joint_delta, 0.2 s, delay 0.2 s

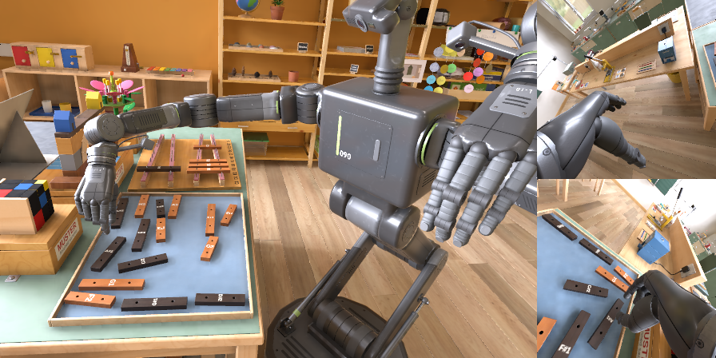R joints 84 47 -74 63 105 -65 -46, 622 -294 109, -1 0 -100, 57 82 0, 16, tips 15 25 124, 15 69 125, 6 44 74, -10 40 66, -22 39 60. L joints 98 65 -37 111 83 -113 38, 416 342 402, 0 0 -100, -100 0 0, 96, tips 15 12 123, 21 -106 124, 4 -106 125, -13 -107 122, -28 -104 102. Torso joints 213. Base. Camera 804 450 586, -60 -67 -44, -76 65 7

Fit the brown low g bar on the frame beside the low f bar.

R497380461438466567557499t500500500i500499500m500500500r500500500l500500500 L502499500499501498500500 B500500500
